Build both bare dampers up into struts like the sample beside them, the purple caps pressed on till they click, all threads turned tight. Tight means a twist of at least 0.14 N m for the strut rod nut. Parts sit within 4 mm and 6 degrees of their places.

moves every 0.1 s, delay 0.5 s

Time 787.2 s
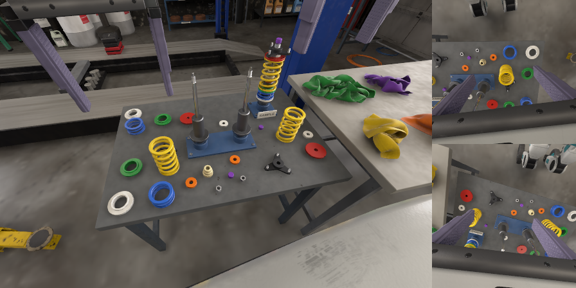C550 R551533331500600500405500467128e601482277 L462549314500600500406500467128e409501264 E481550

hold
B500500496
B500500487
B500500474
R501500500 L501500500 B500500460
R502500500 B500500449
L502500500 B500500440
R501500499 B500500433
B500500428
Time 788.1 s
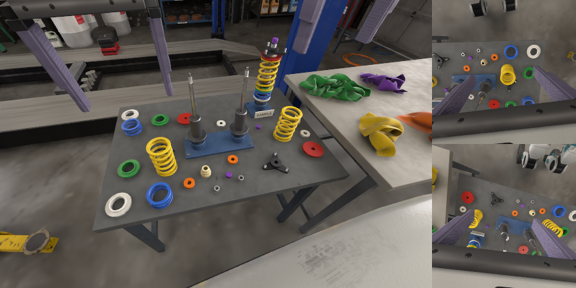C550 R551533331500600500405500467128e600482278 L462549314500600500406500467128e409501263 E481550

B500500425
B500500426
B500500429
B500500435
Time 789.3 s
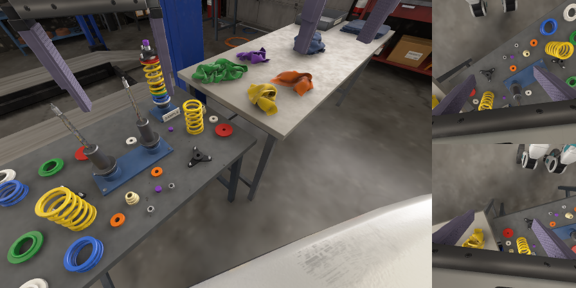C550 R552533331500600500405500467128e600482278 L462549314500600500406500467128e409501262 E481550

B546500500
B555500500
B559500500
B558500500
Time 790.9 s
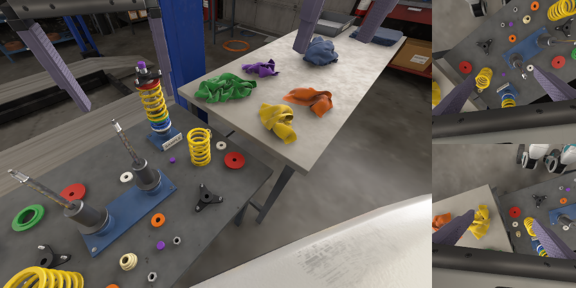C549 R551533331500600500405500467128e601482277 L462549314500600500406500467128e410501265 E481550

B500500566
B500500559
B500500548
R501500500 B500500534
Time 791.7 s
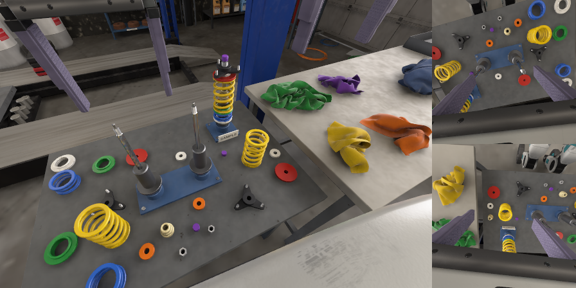C550 R551533331500600500405500467128e602481276 L461549314500600500406500467128e410501265 E481550

hold
hold
R500502500 L500502500
R500508500e500508500 L500508500e500508500
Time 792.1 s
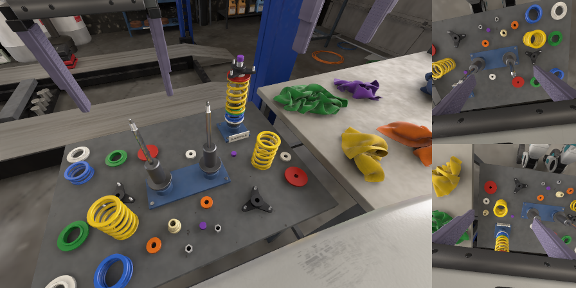C550 R551533331500600500405500467128e600482277 L462549314500600500406500467128e409501263 E481550

R500515500e500516500 L500515500e500516500
R500518500e499519500 L500518500e501519500
R500514500e499514500 L500514500e501514500
Re500507500
hold
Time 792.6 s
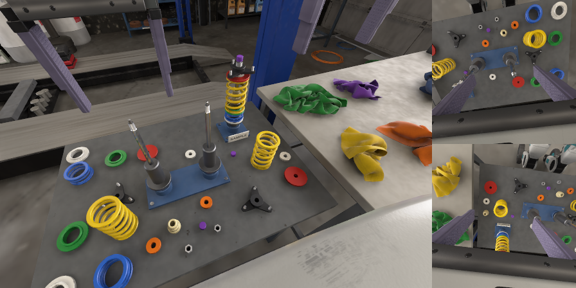C550 R551533332500600500405500467128e601482277 L462549314500600500406500467128e409500264 E481550

hold
hold
hold
L500500501500499499500
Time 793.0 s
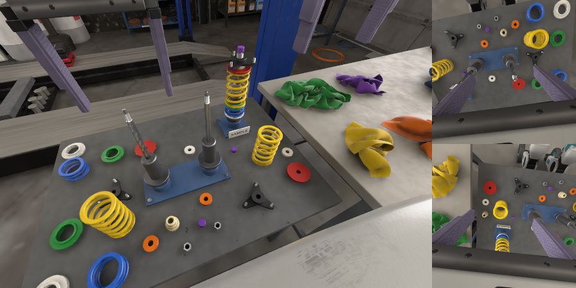C550 R551533331500600500405500467128e601481277 L462549314500600500406500467128e409500263 E481550

L500499507502496497500
L498496518504491493500e493511502
L493493529505483487500e487519503
L485491541506475482500e482526502
L473490551507468478500e478532500
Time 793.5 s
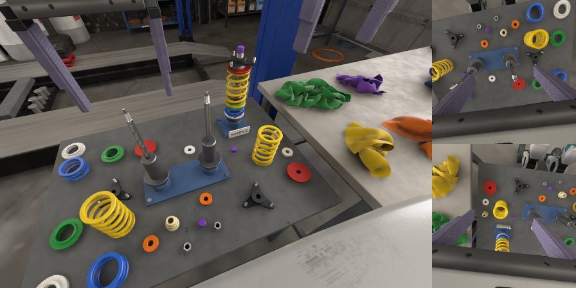C550 R551533331500600500405500467128e601482277 L462549314500600500406500467128e409501263 E481550

L456493557506460474500e474537497
L435499559504454472500e472541493
L413509555502449472500e472544490
L393523546498446472500e473545483
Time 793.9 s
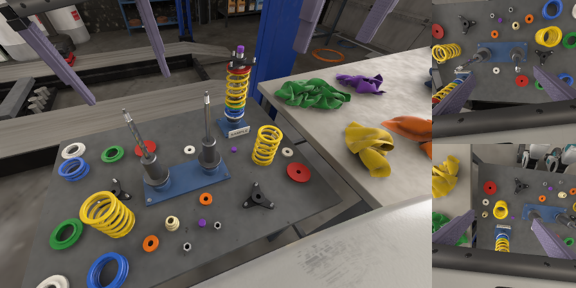C550 R551533331500600500405500467128e601482277 L459547323514599507415516450128e406505264 E481550

R500500500 L378538532496444472500e473543480
Re500500501 L371552513494445474500e476543476
L373562494492448477500e480540475
L383566478491452481500e483534474
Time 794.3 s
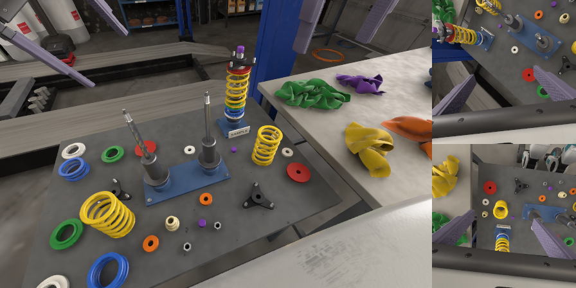C550 R551533331500600500405500467128e601482277 L437545348539587531472544414128e396520263 E481550

L399563468492458484500e485528475
L419554464493466488500e489522477
L441542467494474492500e491515482
L463527477496483495500e495510488
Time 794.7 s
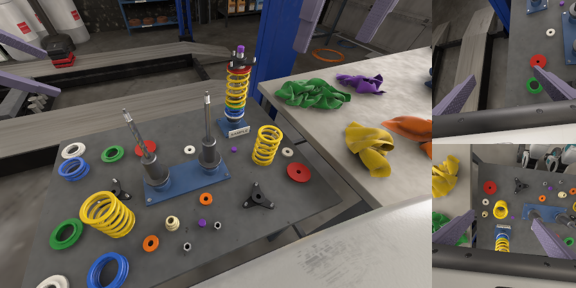C550 R551533331500600500405500467128e601482277 L384563358535575557559529425128e386539256 E481550

L483513489498492498500
L495504497
hold
hold
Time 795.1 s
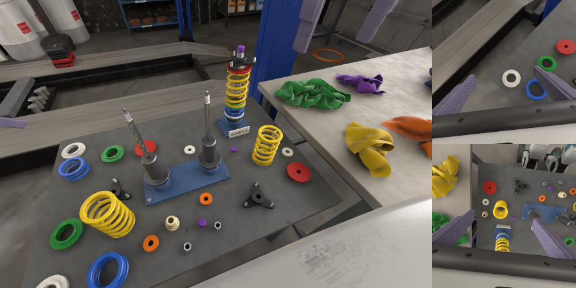C550 R551533331500600500405500467128e601482277 L344589344518576563595503469128e380551246 E481550

hold
hold
hold
L501499501
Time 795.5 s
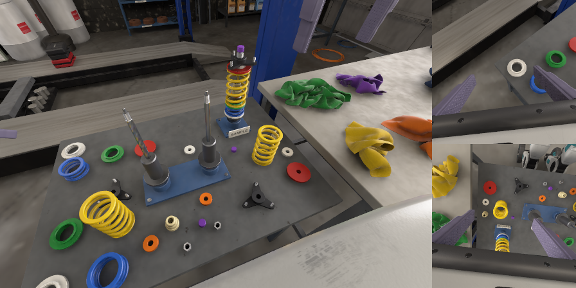C550 R551533331500600500405500467128e601482277 L337594340513577563598500480128e378553243 E481550

hold
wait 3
R503500501500502501500
R507501502501504502500
R511501504501507504500
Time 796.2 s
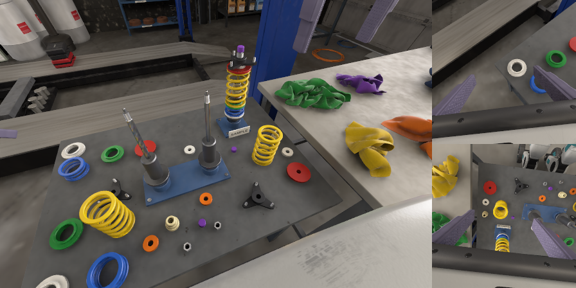C550 R551533331500600500405500467128e601482277 L337594340513577562598500480128e378553243 E481550

R515502505501510505500
R519504506501512506500
R521506507500514508500
R523509507500516509500
R524513508499518510500e528530494
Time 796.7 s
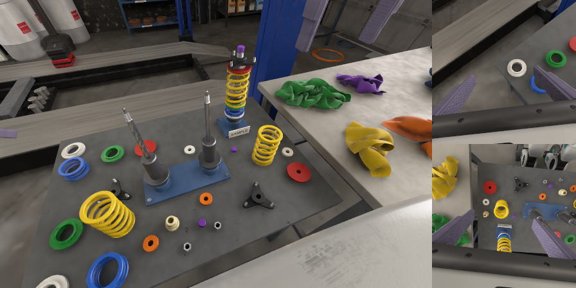C550 R553533332498600501404498471128e602483277 L337594340513577562598500480128e378553243 E481550

R523516507498519512500
R522521508497520513500
R517524508496520514500
R512528508494519514500
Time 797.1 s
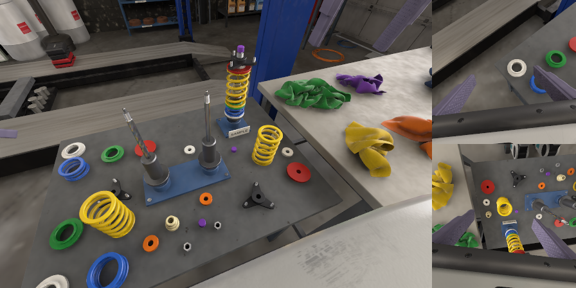C550 R561535335487599503401487491128e610489274 L337594340513577562598500480128e378553243 E481550

R506531508493518515500
R498533509492517515500
R489535509490516515500
R480536508489515515500
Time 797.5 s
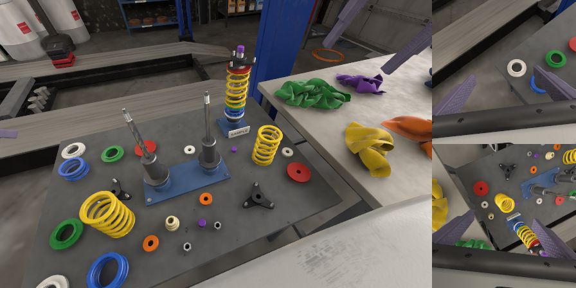C550 R571543338469595506407469520128e622503272 L337594340513577562598500480128e378553243 E481550

R472536508487513515500e494556514
R464537508485512514500e488550516
R454537506482511513500e483547518
R446539503480510511500e478544520
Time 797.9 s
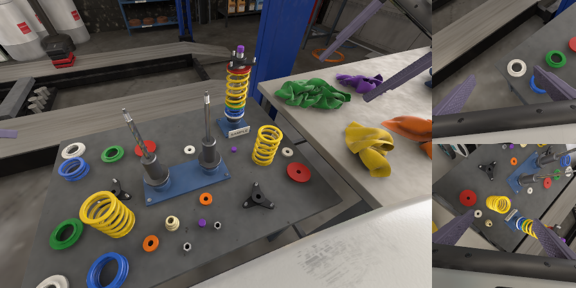C550 R572557342450586507426453548128e630525272 L337594340513577562598500480128e378553243 E481550

R442538500479509509500e476538520
R442535495479507507500e475532518
R445532492480505505500e476525516
R450527490482504502500e478519514
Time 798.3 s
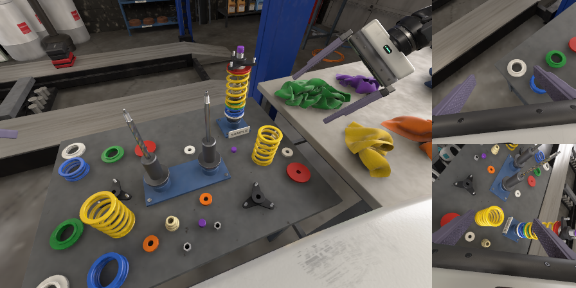C550 R558573345433574501449452571128e627549278 L337594340513577562598500480128e378553243 E481550

R456523489485503501500e481515512
R462518488488503500500e483512510
R469514489490502499500e486509508
R475510491492501500500e488506507
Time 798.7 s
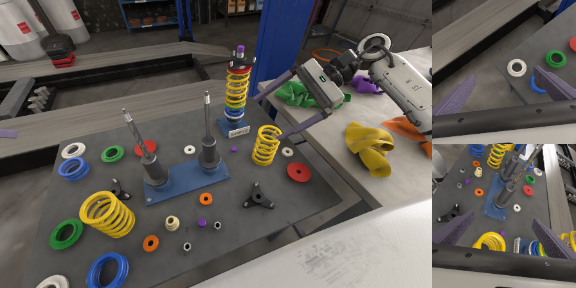C550 R533589344423563487463473589128e617566287 L337594340513577562598500480128e378553243 E481550

R483508493494500500500
R491504496
hold
R499500500
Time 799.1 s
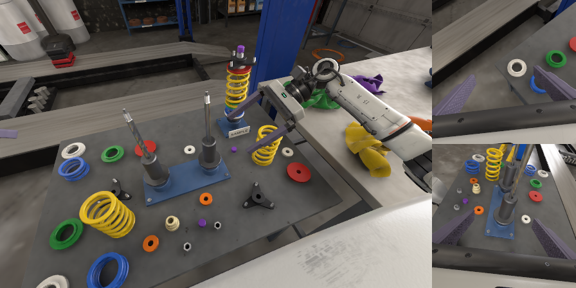C550 R514598339422558477467493594128e608574293 L337594340513577562598500480128e378553243 E481550

hold
R500500500
E501500
E515502
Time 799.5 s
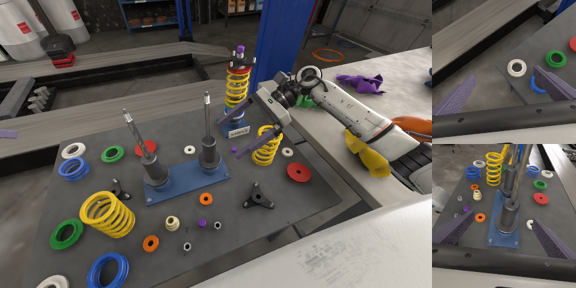C550 R508601337422557473467500594128e604576295 L337594340513577562598500480128e378553243 E481550

E539506
E559509
E561509
E542507
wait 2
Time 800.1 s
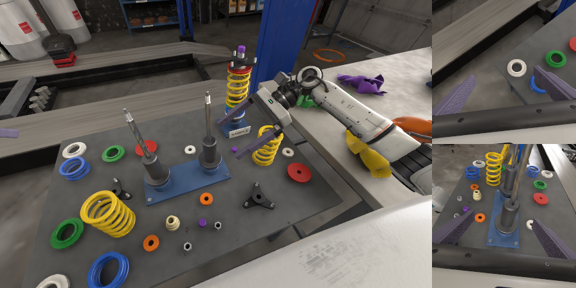C550 R509601337422557474468500595128e604576293 L339594342514577562598500478128e378553244 E482550

hold
hold
hold
hold
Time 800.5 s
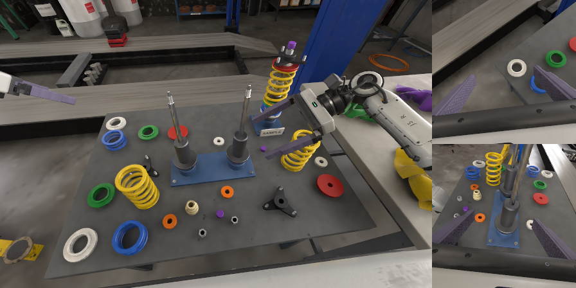C552 R534601332418557493491500600128e616575268 L369594377528577557590500456128e385553272 E495552

R500490507500500496460 L506511504501496500472
R499480514500499492460 L513523507502493499500
R497472522500498488460 L519534511502490499500
R495469528501497485500 L523539513503488499500
R491475530502497483460 L527543514503487499500
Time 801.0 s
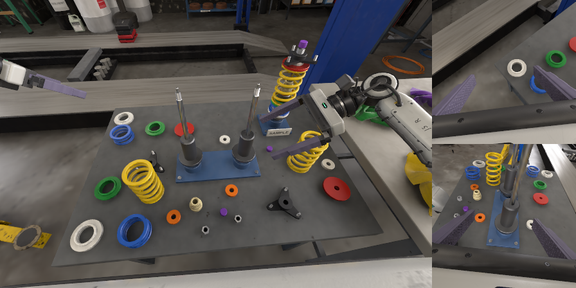C552 R537600331418557495494500600128e617575265 L373594380529577557589500454128e386552276 E497552

R486486529502497482466 L527543514503487499500
R481499528503498482500 L526542514503486499500
R478510527503498482500 L523541513503487499500
R474523525503497484500 L516533511503490499500
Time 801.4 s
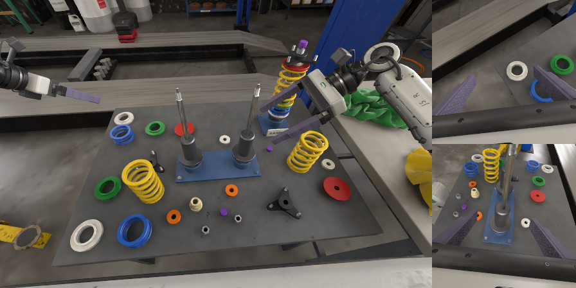C552 R536591338426567493491501600105e614570274 L379604384523575562594500465128e386561272 E497552

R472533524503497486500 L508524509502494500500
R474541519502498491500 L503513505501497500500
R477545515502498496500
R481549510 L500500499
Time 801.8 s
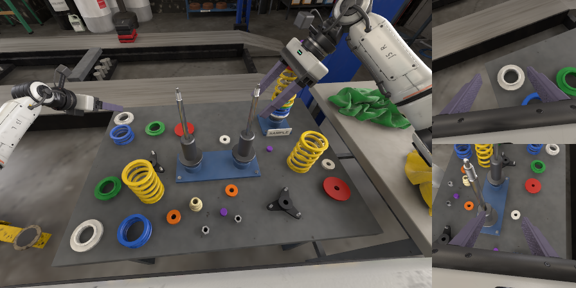C552 R529587351447585493487501599069e599559292 L391623390510572568599500485100e390573269 E497552

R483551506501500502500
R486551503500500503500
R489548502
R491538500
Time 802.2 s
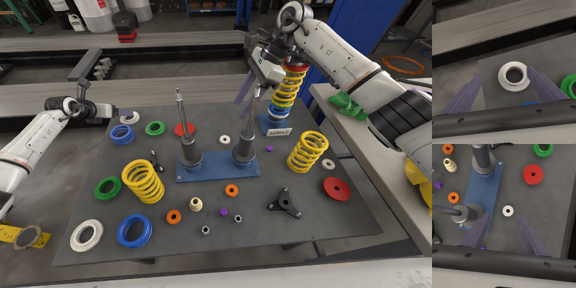C552 R518602360463593492483501599060e581555301 L394632393505571571600500493100e396578271 E497552

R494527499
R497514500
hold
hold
